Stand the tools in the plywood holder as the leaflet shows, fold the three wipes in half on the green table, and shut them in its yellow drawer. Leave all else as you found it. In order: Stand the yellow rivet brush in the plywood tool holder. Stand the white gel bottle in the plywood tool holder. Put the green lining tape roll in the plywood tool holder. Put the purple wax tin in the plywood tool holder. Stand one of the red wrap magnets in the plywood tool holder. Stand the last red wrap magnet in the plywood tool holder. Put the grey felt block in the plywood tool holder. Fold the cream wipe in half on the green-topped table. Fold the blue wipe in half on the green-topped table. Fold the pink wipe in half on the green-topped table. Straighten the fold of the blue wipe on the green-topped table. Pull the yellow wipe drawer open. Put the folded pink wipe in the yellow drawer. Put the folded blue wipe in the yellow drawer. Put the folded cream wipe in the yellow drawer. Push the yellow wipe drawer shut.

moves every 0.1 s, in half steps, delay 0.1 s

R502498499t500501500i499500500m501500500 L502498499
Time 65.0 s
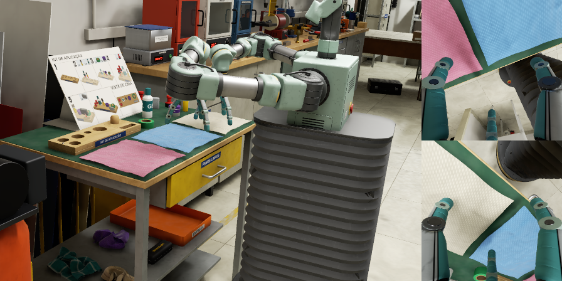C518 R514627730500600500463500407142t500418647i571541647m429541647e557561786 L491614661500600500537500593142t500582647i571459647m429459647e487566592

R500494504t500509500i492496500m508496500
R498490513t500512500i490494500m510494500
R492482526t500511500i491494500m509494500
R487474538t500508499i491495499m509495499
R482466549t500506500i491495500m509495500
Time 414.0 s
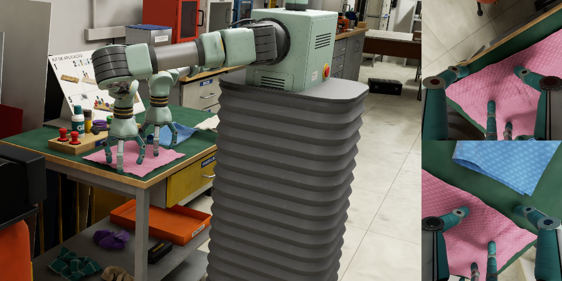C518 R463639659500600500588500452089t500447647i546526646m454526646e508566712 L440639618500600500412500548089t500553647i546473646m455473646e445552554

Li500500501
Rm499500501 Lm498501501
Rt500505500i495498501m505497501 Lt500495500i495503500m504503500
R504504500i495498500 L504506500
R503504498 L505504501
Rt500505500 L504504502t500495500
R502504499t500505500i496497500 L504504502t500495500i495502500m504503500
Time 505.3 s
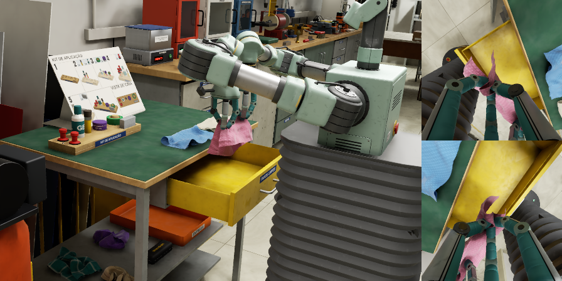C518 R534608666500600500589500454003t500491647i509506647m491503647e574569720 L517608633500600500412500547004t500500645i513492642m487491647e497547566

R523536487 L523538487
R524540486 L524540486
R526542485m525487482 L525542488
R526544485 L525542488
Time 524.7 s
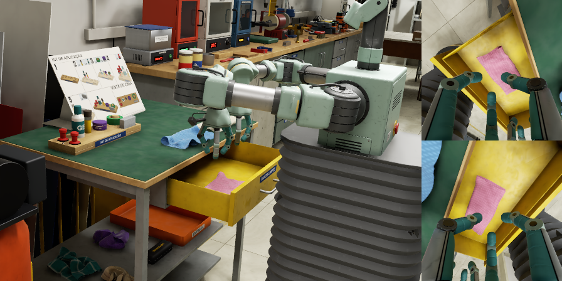C518 R530629672503600498588497453040t500472646i524514647m476514646e578576723 L510629636503600504412501547040t500528646i524486647m475486647e494564565

R412476528499500498500 L412478532490500499500
R409486534 L410488536
R408494537 L408494537
R407494535 L410494536
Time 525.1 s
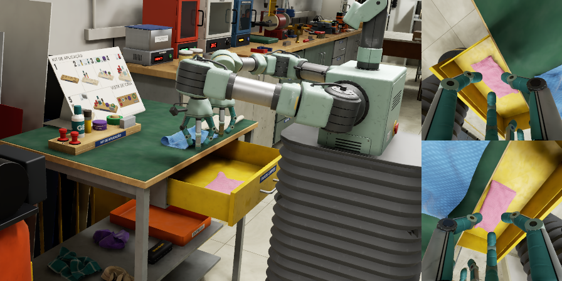C518 R513625677504600497588495453040t500472646i524514647m476514646e570570716 L494626642504600498412505547040t500528646i524486647m475486647e496559573

R409496534 L409494534
R409494534 L409494534
R413494534 L413496534
R420496533 L420496533
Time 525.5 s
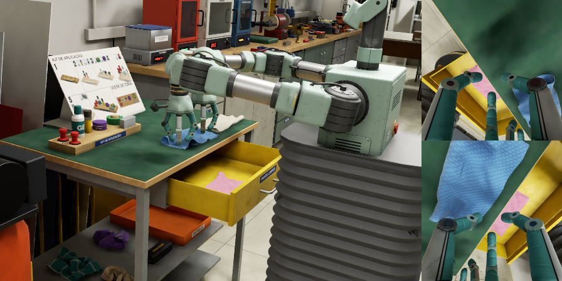C518 R497625683505600497588495453040t500472646i524514647m476514646e562567706 L478625648504600498412505548040t500528646i524486647m475486647e498559582

R428496528 L430496527
R440496523 L441496522
R454494517 L454496517
R469494514 L468496512
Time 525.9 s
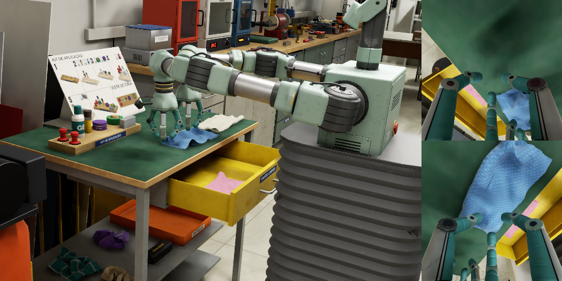C518 R486625687504600497588495453040t500472646i524514647m476514646e554566694 L467625652504600498412504547040t500528646i524486647m475486647e501561592

L483496507
hold
hold
R504498500
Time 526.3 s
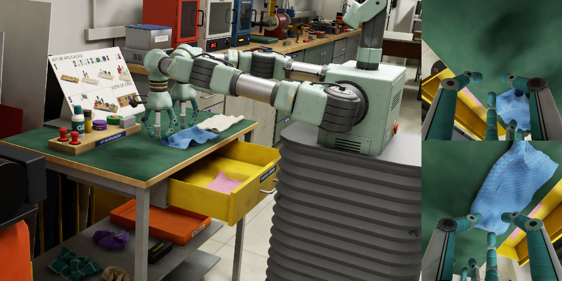C518 R483624689504600497588495453040t500472646i524514647m476514646e552566689 L464625653504600498412504548040t500528646i524486647m475486647e503561596

hold
hold
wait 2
R508498498
R510498497 L507498496
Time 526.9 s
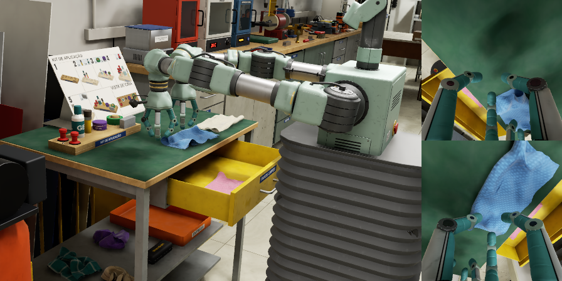C518 R483624689504600497588495453040t500472646i524514647m476514646e552566689 L464625653504600498412504547040t500528646i524486647m475486647e503561596

hold
R510498497
hold
hold
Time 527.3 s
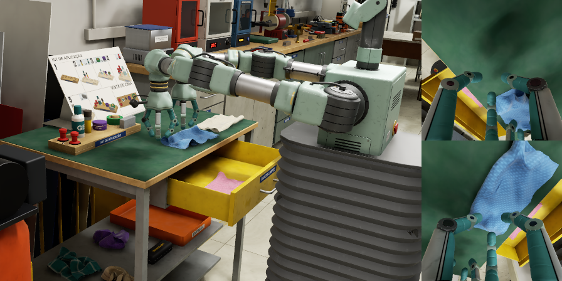C518 R483625689504600498588495453040t500472646i524514647m476514646e552566690 L465625653504600498412504547040t500528646i524486647m475486647e503561595

hold
hold
B501492499
B504478499
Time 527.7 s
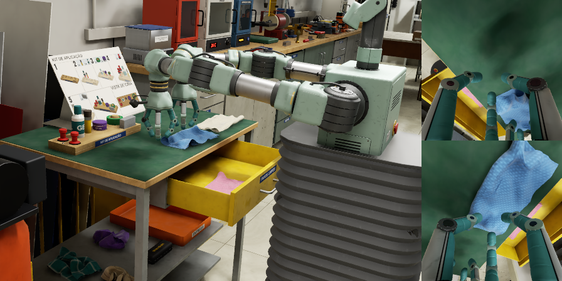C518 R484624689504600498588495453040t500472646i524514647m476514646e553566691 L465625654504600499412504548040t500528646i524486647m475486647e503561596

B507462498
B509450498
B509445497
B508448497
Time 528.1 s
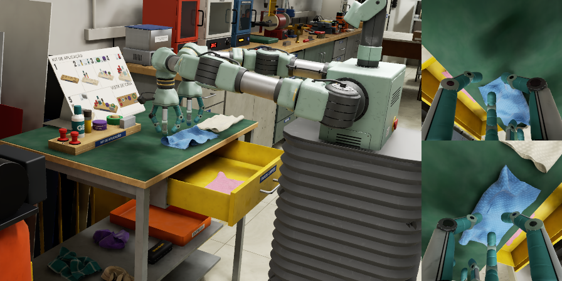C518 R490625709504600497588495452040t500472646i524514647m476514646e559566710 L471625674504600498412504548040t500528646i524486647m475486647e509561616

R504494491 B507459497
B505474499
hold
hold
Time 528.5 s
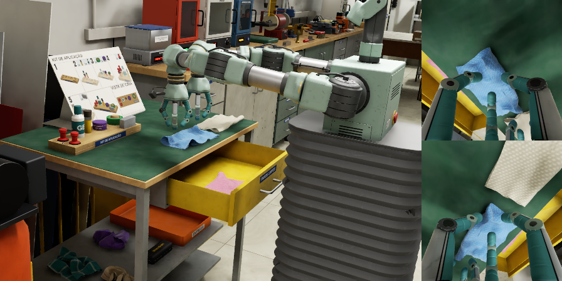C518 R495625722504600497587495452040t500472646i524514647m476514646e563566721 L476625687503600498413504548040t500528646i524486647m475486647e512561627

hold
hold
hold
hold
